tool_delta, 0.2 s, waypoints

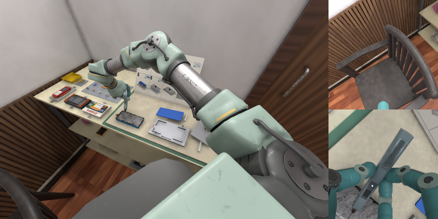R -217 470 539, 18 89 41, 98 -16 -7, 9, tips 0 -19 146, 6 7 143, -6 7 144. L -588 241 -78, -60 58 55, 57 -16 80, 142, tips 0 82 147, 71 -41 147, -71 -41 147. Base. Head -33 47. Camera 576, 0 73 68, 100 0 0

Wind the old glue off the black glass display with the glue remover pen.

R496488489497511530491t500514494i492492494m508492494 L500500500500500500500 B500500500
